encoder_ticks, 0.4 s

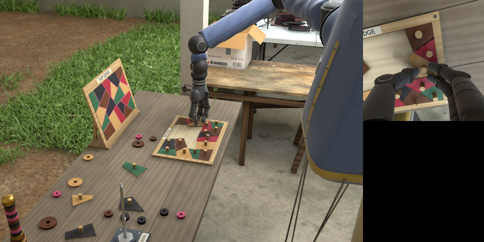R joints 83 77 -110 108 -65 -9 -128, 566 -577 37, 0 1 -100, -37 -93 -1, 19, tips 0 -21 176, 15 20 178, -15 20 178. Torso joints 834. Base. Camera 358 1130 966, 15 -87 -48, -99 -17 0
2996,2920,800,3279,1306,1945,587,19,0,-21,176,15,20,178,-15,20,178,834,0,0,2048

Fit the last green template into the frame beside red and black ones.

3015,2930,818,3297,1269,1954,604,19,0,-20,176,15,20,178,-15,20,178,834,0,0,2048
